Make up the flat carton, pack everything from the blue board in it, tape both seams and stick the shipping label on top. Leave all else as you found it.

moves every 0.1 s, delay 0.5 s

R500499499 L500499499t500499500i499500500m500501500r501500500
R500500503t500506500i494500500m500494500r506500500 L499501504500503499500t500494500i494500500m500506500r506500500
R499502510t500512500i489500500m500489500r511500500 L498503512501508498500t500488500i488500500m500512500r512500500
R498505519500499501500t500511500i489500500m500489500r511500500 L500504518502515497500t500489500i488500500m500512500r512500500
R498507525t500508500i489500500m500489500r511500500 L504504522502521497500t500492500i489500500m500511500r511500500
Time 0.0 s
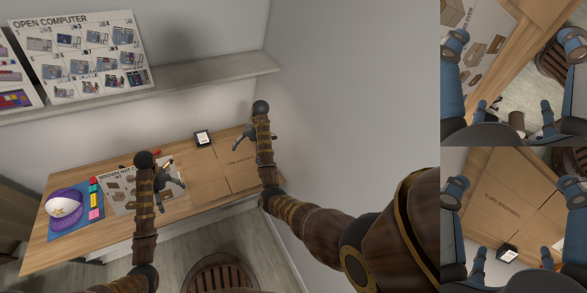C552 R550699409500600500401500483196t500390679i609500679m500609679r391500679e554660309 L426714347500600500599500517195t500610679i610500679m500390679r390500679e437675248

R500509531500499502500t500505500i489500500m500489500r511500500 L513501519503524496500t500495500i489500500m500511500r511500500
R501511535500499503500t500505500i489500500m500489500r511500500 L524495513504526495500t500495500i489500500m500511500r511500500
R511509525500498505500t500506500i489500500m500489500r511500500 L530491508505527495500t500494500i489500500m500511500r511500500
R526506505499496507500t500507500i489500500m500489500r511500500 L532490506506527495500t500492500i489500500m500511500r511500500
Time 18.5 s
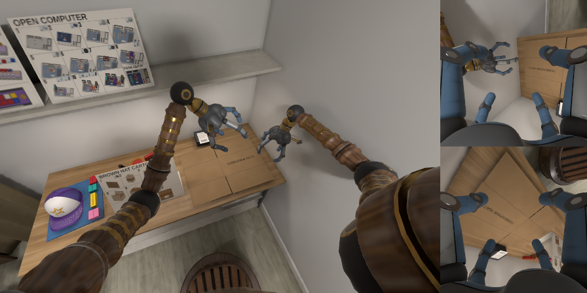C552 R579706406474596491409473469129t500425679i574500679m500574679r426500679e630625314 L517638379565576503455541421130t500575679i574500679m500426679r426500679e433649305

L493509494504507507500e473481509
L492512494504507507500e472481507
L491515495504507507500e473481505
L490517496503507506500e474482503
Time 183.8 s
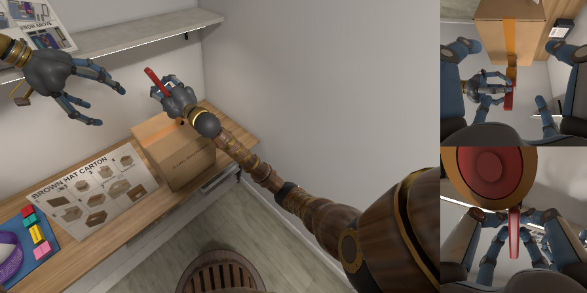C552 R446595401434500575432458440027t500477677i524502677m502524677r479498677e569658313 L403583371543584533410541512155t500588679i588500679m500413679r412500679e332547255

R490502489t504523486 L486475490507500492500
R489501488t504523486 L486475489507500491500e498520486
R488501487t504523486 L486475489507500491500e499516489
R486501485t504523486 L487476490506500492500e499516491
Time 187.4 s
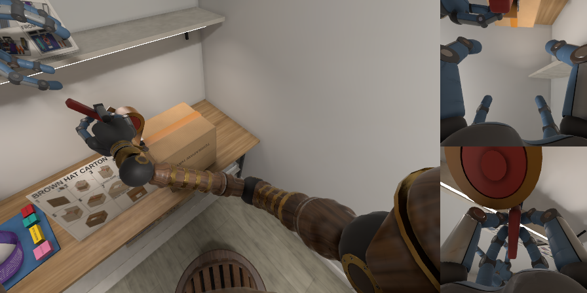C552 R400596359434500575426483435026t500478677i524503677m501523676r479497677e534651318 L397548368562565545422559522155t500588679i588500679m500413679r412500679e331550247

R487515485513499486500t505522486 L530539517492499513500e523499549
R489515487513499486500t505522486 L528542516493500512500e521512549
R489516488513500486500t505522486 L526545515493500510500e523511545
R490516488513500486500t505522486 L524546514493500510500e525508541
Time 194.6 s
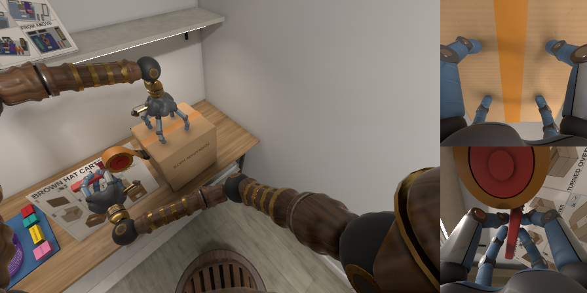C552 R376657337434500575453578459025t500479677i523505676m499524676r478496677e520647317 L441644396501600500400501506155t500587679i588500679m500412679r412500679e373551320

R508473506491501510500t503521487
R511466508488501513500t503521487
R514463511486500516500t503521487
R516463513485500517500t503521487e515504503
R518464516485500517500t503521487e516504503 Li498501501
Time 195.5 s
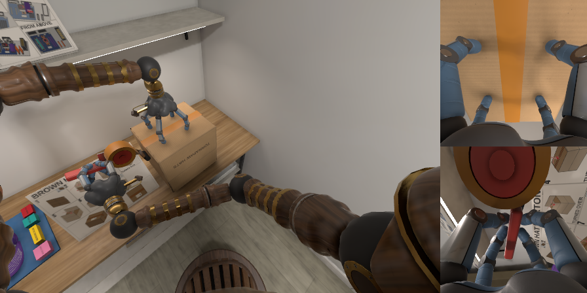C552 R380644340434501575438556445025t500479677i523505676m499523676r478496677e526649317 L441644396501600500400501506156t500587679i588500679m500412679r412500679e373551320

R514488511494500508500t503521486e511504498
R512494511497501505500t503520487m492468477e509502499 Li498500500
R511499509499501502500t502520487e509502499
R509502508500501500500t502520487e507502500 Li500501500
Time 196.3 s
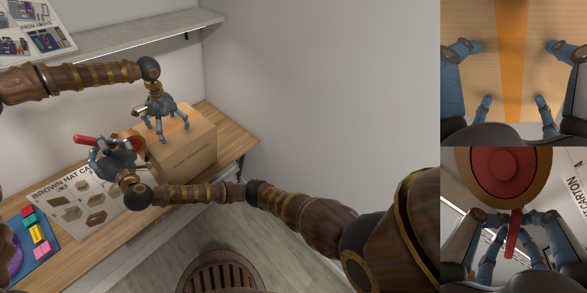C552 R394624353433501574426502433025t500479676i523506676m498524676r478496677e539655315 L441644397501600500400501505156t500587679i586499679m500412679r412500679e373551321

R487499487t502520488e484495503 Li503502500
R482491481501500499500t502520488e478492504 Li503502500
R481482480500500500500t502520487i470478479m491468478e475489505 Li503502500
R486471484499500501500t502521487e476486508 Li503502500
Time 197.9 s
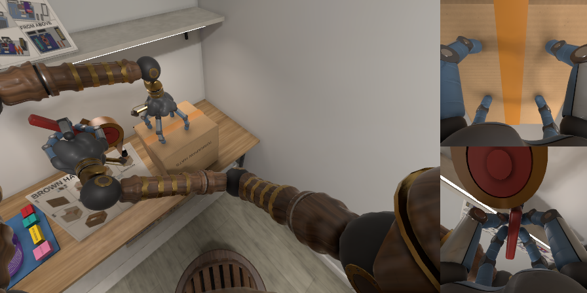C552 R384596345433502575426490434025t500479677i523505677m500523676r479496677e519642321 L441644396501600500400501506156t500587679i588501679m500412679r413500679e373551320

Rt502521487 L501464499i499499501e502482498
R502498498t502521487 L502450499r499499500e503474497
Rt502521487 L502440498e503471495
Rt502521487 L501435498i499500500e504471495
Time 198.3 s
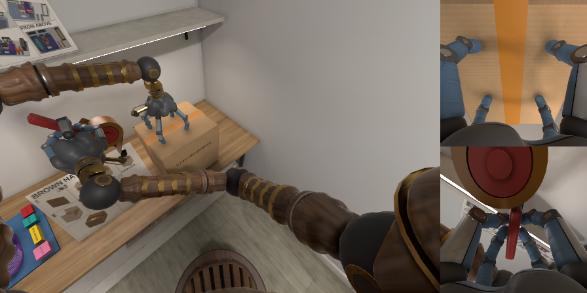C552 R384596345433502574426490434025t500479677i523505677m500523676r479496677e519642321 L441644396501600500400501506156t500587679i588501678m500412679r413500679e373551320

R494499497t502521487 L496435496e502472492
R483499494t502521487 L489437493500500500500e498472487
R468499489t502521487 L477443486500501500500e488481481
R456498485t502521487 L465451478500502500500e477495477
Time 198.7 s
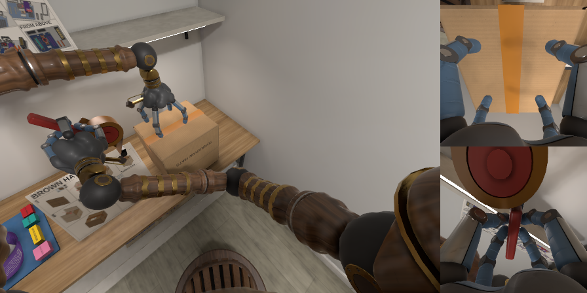C552 R385596345433502574426490434025t500479677i523505677m500523676r479496677e519642321 L441631396500600500400500506156t500587679i589500679m500412679r413501679e373543318

R447498482t502521487 L455461473500502500500
R444499481t502521487 L449469471500503501500
R444499481500500500500t502521487e454471484 L449473469501503501500e472493460
R446497482t502521487e454468482 L450475469501503500500e473492458
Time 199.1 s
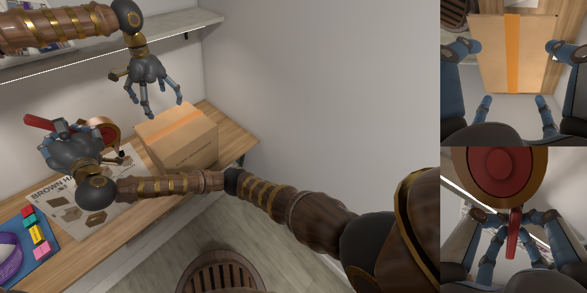C552 R380596344433502575426490434025t500479677i523504677m500523676r479496677e515641321 L438602395500600501400500506156t500587679i588500679m500412679r412500679e372528313

R468495491496501502500t502521487 L449474469500503500500e476495458
R503494505489502504500t502521487 L449474469500502501500e479497459
R533495518486503505500t502521487 L450475470500502501500e481498460
R551494525487503506500t502521487 L451475470500503501500e483498460
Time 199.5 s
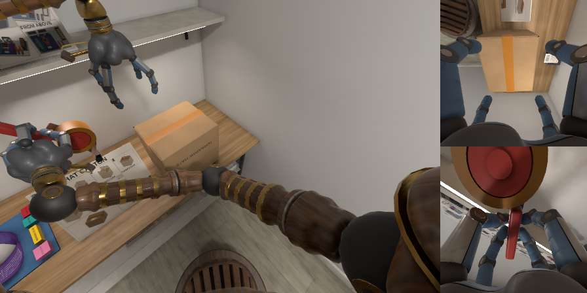C552 R358596338434501575425490434025t500479677i523505677m500523676r479496677e497631317 L420584385500600502400500509156t500587679i588500679m500412679r412500679e360525298

R556494526488504506500t502521487 L449475470500503501500e486499461
R556495525489505506500t502521487 L447474469500502501500e489499463
R555495524489505505500t502521487r531521478 L446477467500502501500e489503463
R556495525488506505500t502521487 L447481465501503501500e492498461
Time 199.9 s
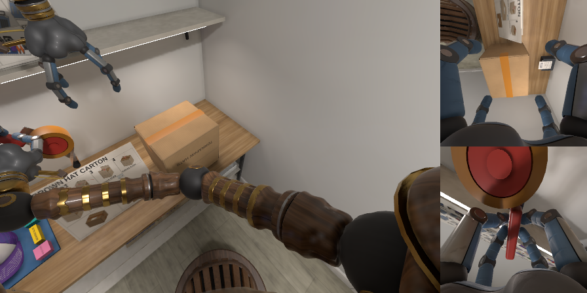C552 R345596336436505576424481437025t500479677i523505677m500523676r479496677e486623312 L397573372500600504401500514156t500587679i588500679m500412679r412500679e349521279

R556495525489507506500t502521487 L459501466501505501500e492503461
R557495525489507506500t502521487 L478528468502506502500e488519463
R557495525489507506500t502522487 L497549475502506502500e485532470
R557495526489507506500t502522487 L511557483502506501500e487534480
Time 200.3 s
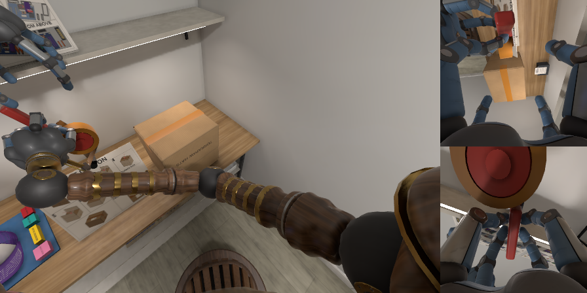C552 R367594346439514578424462447025t500478677i523504677m500523676r479496677e499633316 L372562359500600506402499518156t500587679i588500679m500412679r412500679e341520259

R557496526489507506500t502522486m489468478 L519561488502506501500e489534486
R557495526489508505500t502522486 L521561488502505501500e490536487
R557495525489508505500t502522486m488469478 L521560487502505501500e492534489
R557497524490508506500t502522486 L521560486502505501500e493536491
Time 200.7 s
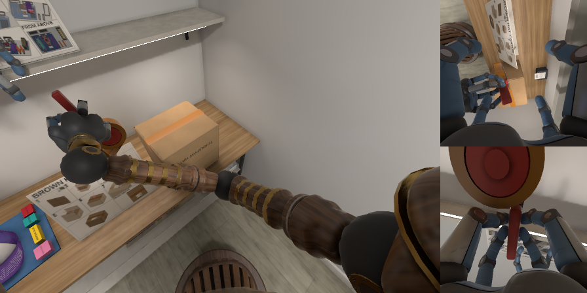C552 R392593358444523579425446462025t500478677i524504677m501523676r479496677e512642318 L354564346499600508403497525156t500587679i588500679m500412679r412500679e337523241

R556500524490508506500t502522486i469480478 L521559487502505501500e494536492
R556502524490508505500t502522486m487469478 L521560487502505501500e495537492
R556504525491508505500t502522486 L521560487502506501500e497539495
R557505525492508505500t502522486r530521479 L520560488502506501500e498538495
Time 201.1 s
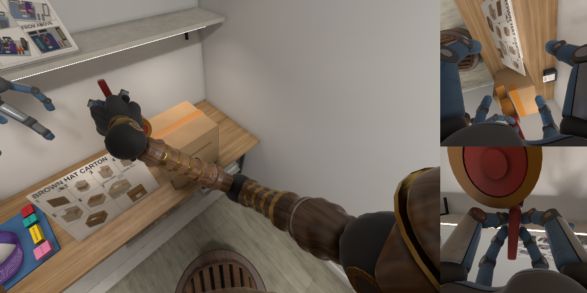C552 R417592369449532580428434480026t500478677i524503677m502523676r479497677e522647317 L360591339498599512406494533156t500587679i588500679m500412679r412500679e332538232

R557507524492507504500t502522486e511503498 L520560488502505501500e500537495
R556506524492507504500t503522486m486469478e520504502 L521560487503505501500e501537495
R555506524492508505500t503522486 L521560487503505502500
R556505524492508505500t503523486 L520559487502505502500
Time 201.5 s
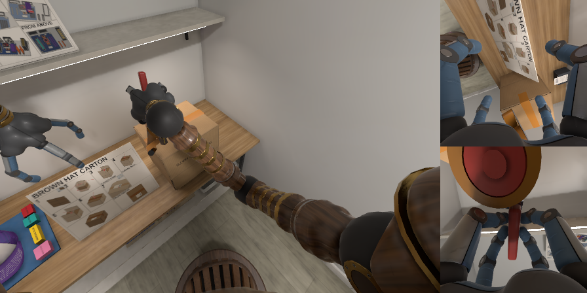C552 R441593380454539580433426498026t500478677i524503677m502523676r479497677e531651317 L369619334497599515409492540156t500587679i588500679m500412679r412500679e329553228

R555507524492508505500t503523486m485469478 L519557487502505502500
R556507524492508504500t503523485 L518553489502505501500
R556506524493508504500t503523485 L515543490502504501500
R556505524493509505500t503523485r529521479 L511531492501502501500
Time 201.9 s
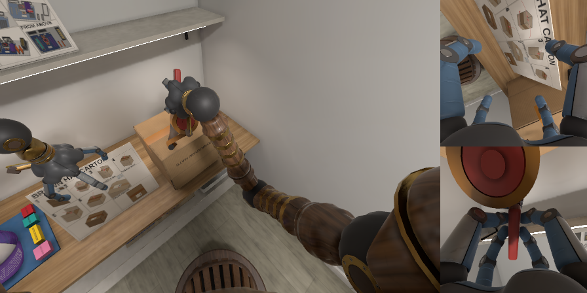C552 R466596391459546579439422514026t500478677i524502677m502523676r480497677e540655315 L377646329498598518413489548156t500587679i588500679m500412679r412500679e328569226

R556506524492509505500t503523485m484469478 L507518495501501501500
R556506524492509505500t503523485
R553506523493509504500t503523485
R550505522494508504500t503523485 L501498499
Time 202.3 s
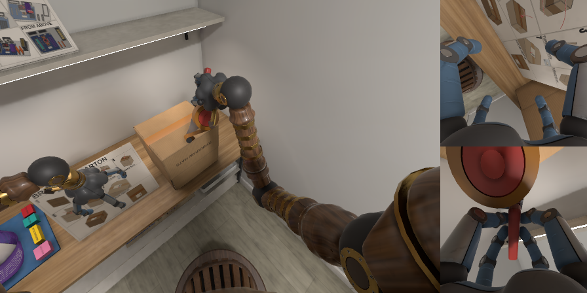C552 R490600402465552578448420530026t500478677i524502677m502523676r480497677e549656315 L385672324497598521417486554156t500587679i588500679m500412679r412500679e330586224

R543504518495507504500t503523485
R532502512496505503500t503523485m483469478 L501499499
R519500506498503501500t503523485
R508499502499502500500t503523485
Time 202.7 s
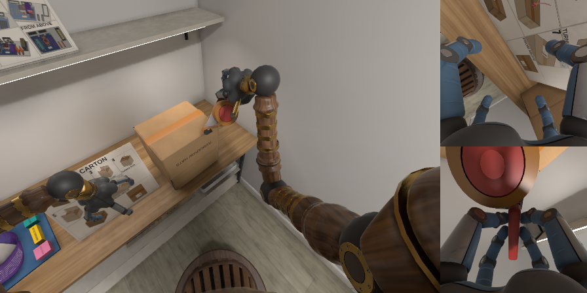C552 R515603413471558576460420545026t500478677i524502677m502523676r480497677e556655317 L388682322496597523419484556156t500587679i588500679m500412679r412500679e332592223

Rt503523485
Rt503523485
R502499498t503523485m482469478
R502499498499500501500t503523485
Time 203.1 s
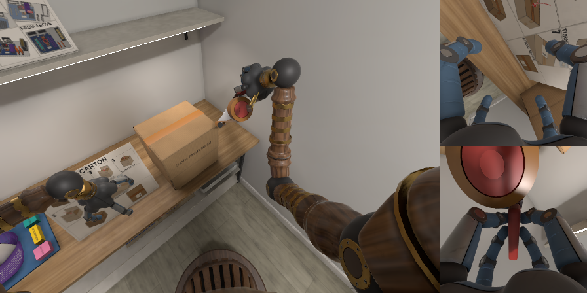C552 R533606421475562574469422554026t500478677i524502677m502523676r480497677e562654320 L387681322496597523419484556156t500587679i588500679m500412679r412500679e331592222

Rt503523485e504498503
Rt503523485e512498503
R502498499t503523485e519497503
Rt503523485m481469478e522496503
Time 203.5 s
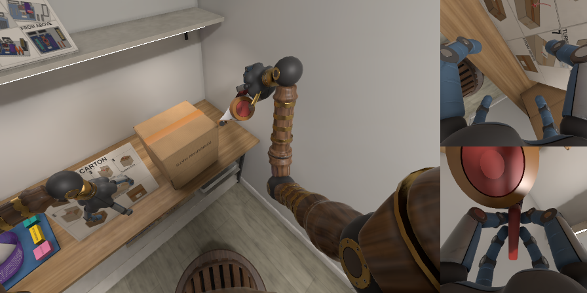C552 R535606422476562574469422555026t500478677i524502677m502523676r480497677e562653320 L388681322496597523419484556156t500587679i588500679m500412679r412500679e332592223

Rt504523485e523495503
Rt504523485e523494503
Rt504523485e523494503
Rt504523485e524493503
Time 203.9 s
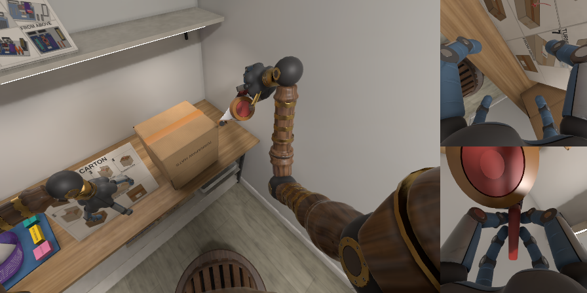C552 R535606422476562574470422555026t500478677i524502677m502523676r480497677e565653320 L388681322496597523419484556156t500587679i588500679m500412679r412500679e332592223

Rt504523485e525492503
Rt504523485e525491503
Rt504523485e525490503
Rt504523485e526489504
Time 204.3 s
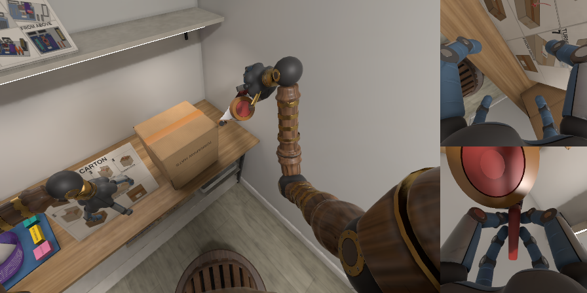C552 R535606422476562574470422555026t500478677i524502677m502523676r479497677e574651321 L387681322496597523419484556156t500587679i588500679m500412679r412500679e331592223

Rt504523485i468480478e526488503
Rt504524485e527486503
Rt504524485e527485503
Rt504524484m481470478e527483503
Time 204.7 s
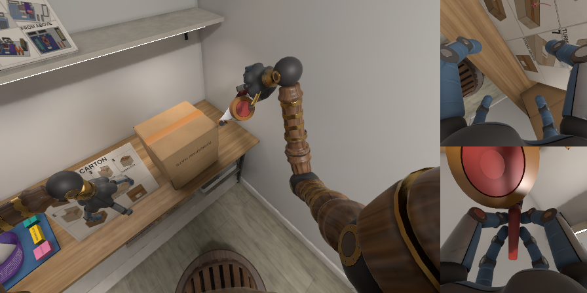C552 R535606422476562574470422555026t500478677i524502677m502523676r479497677e585648321 L387681322496597523419484556156t500587679i588500679m500412679r412500679e331592222

Rt504524484e528481503
Rt504524485r529521480e528480503
R501498498t504524485e527479503
Rt504524485m481470479e527477503
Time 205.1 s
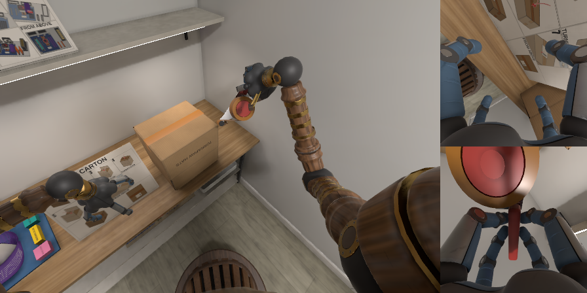C552 R535606422476562574470422555026t500478677i524502677m502523676r480497677e596644322 L387681322496597523419484556156t500587679i588500679m500412679r412500679e331592222

Rt504524484e527475503
Rt504524484e527473503
Rt504524484e527471502
Rt504524484e525470502
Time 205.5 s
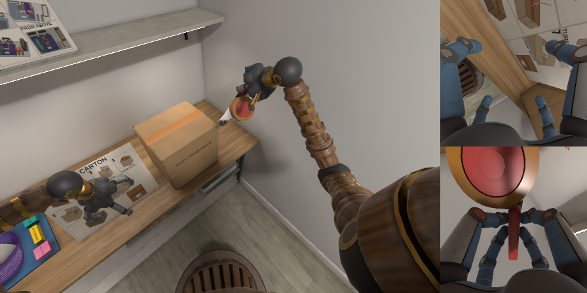C552 R535606422476562574470422555026t500478677i524502677m502523676r480497677e608636322 L387681322496597523419484556156t500587679i588500679m500412679r412500679e331592222

Rt504524484i468480477e523469502
Rt504524484e522467502
Rt504524484e521465502
Rt504524484e520463502
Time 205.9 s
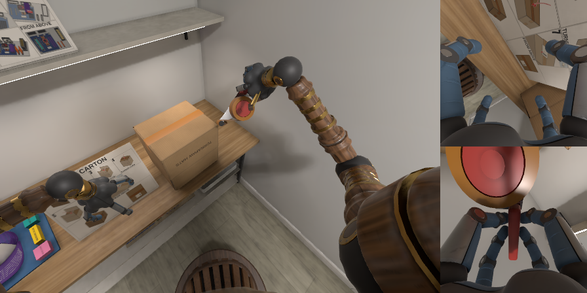C552 R535606422476562575470422555026t500478677i524502677m502523676r480497677e620625323 L387681322496597523419484556156t500587679i588500679m500412679r412500679e331592222

Rt504524484e519463501
Rt504524484e514468501
Rt504524484
Rt504524484
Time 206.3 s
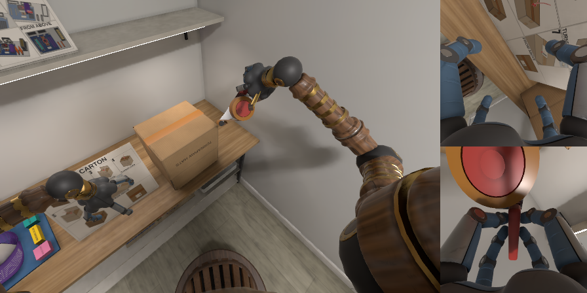C552 R535606422476562574470422555026t500478677i524502677m502523676r480497677e631612323 L387681322496597523419484556156t500587679i588500679m500412679r412500679e331592222

Rt504524484
Rt504524484
Rt504524484
R501498498499500501500t504524484
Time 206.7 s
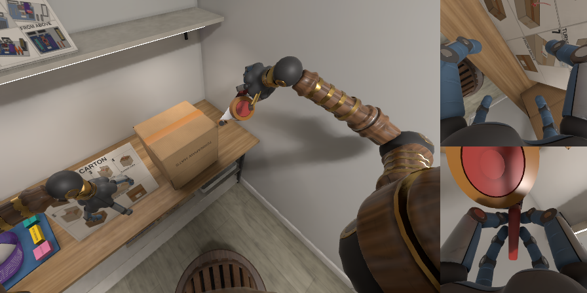C552 R535606422476562574470422555026t500478677i524502677m502523676r480497677e639597323 L387681322496597523419484556156t500587679i588500679m500412679r412500679e331592223

Rt504524484 B501502505
Rt504524484 B502506515
Rt504524484 B503509525
Rt504524484 B504513533
Rt504524484 B506517542
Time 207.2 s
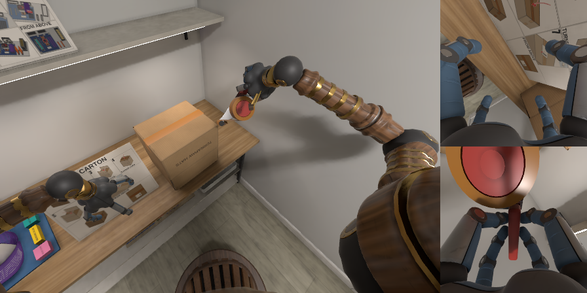C552 R535606422476563574470422555026t500478677i524502677m502523676r480497677e639596323 L387681322496597522419484556156t500587679i588500679m500412679r412500679e331592223

R498498498t504524484m480471479 B507520550
Rt504524484 B507522557
Rt504524484 B507525563
Rt504524484 B508527569
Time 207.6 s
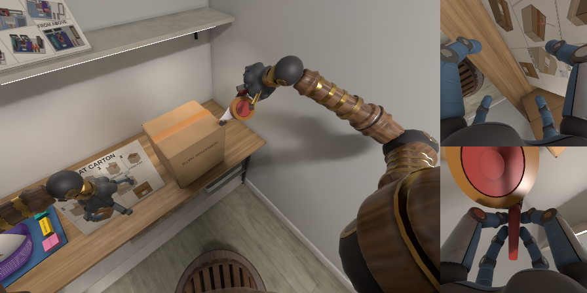C552 R535606422475563574470422556026t500478677i524502677m502523676r480497677e640596321 L387681322496597522419484556156t500587679i588500679m500412679r412500679e331592225

Rt504524484 B509528574
Rt504524484 B509530577
Rt504524485m480471480 B509531578
Rt504524485 B509531579
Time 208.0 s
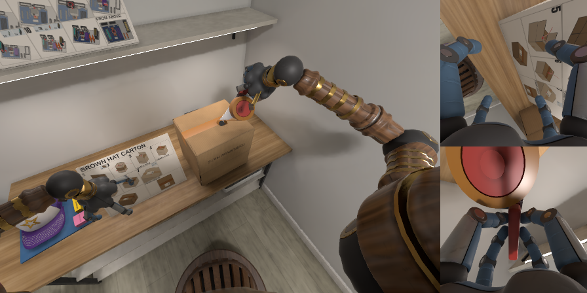C552 R535606421475563574470423556026t500478677i524502677m502523676r480497677e643596319 L387681322496597522419484556156t500587679i588500679m500412679r412500679e332592226

Rt504524484 B509531579
Rt504524484 B508530577
Rt504524484 B508529573
Rt504524484 B508527570
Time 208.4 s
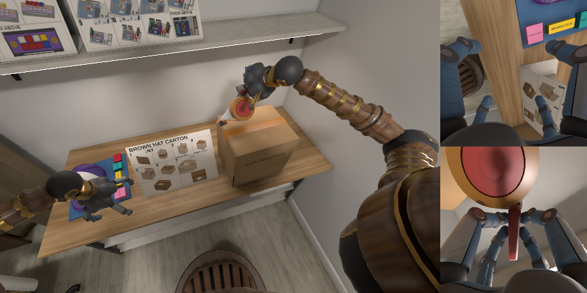C552 R535606421475563574470423556026t500478677i524502677m502523676r480497677e644596318 L387681322496597522419484556156t500587679i588500679m500412679r412500679e333592227

Rt504524484 B508525565
Rt504524484 B507523559
Rt504524484 B506520551
Rt504524484 B506517544
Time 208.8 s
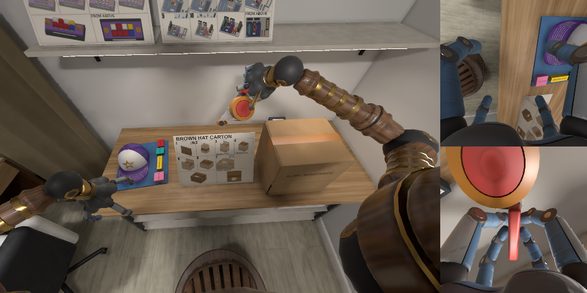C552 R535606421476563574470423556026t500478677i524502677m502523676r480497677e644596318 L387681322496597522419484556156t500587679i588500679m500412679r412500679e333592226

Rt504524484 B505513535
Rt504524484 B503510526
Rt504524484 B502506516
Rt504524484 B501503507
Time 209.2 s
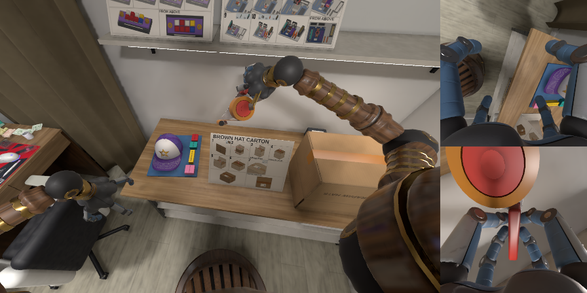C552 R535606421476563574470423556026t500478677i524502677m502523676r480497677e643596320 L388681322497597523419484556156t500587679i588500679m500412679r412500679e333592225

Rt504524484
Rt504524484r528520480
Rt504524484
Rt504524484
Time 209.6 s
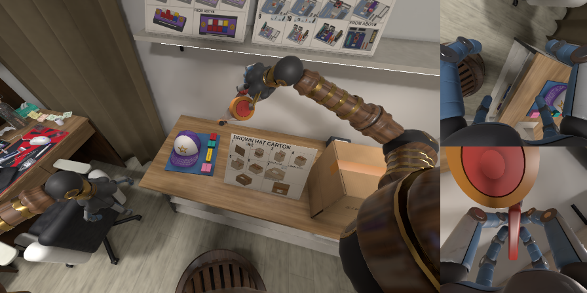C552 R535606421476563574470423556026t500478677i524502677m502523676r480497677e641596322 L388681322497597523419484556156t500587679i588500679m500412679r412500679e332592223

Rt504524484
Rt504524484
Rt504524484
Rt504524484
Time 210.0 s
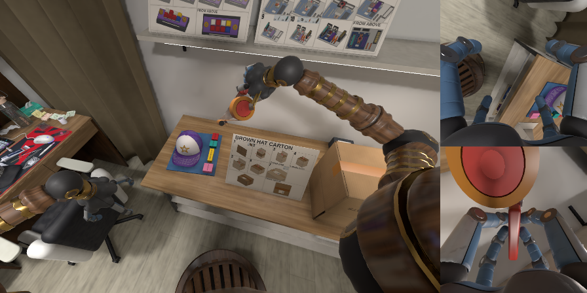C552 R535606422475563574470422556026t500478677i524502677m502523676r479497677e639596323 L387681322496597523419484556156t500587679i588500679m500412679r412500679e331592223

Rt504524484
R502499498t504524484
R509502495497505503500t504524484
R519506491494511505500t504524484
R530510486492517508500t504524484
R538513483490522510500t504524484i468481477e505516486
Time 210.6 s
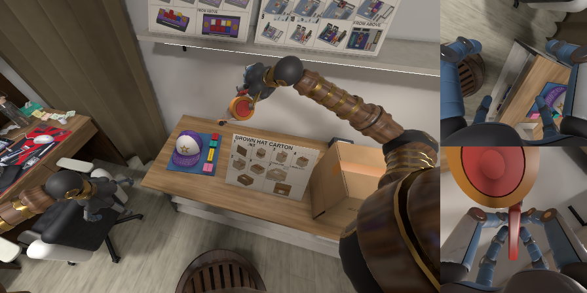C552 R535606422475563574470422556026t500478677i524502677m502523676r479497677e639596323 L387681322496597522419484556156t500587679i588500679m500412679r412500679e331592223

R543516481489525511500t504524484e505517484
R544517480490527511500t504524484e503519484
R544518480491528510500t504524484e502520484
R544519481492528509500t504524484e501520484
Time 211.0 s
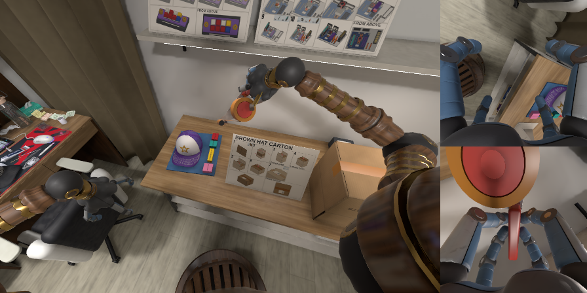C552 R539608420479565573478424561026t500478677i524502677m502523676r479497677e640598321 L387681322496597522419484556156t500587679i588500679m500412679r412500679e331592222

R544521484493528509500t504524484e500520484
R544525488493528509500t504524484e498521484
R536532500493521507500t504524484e495519489
R528540513492513505500t504524484e493516495
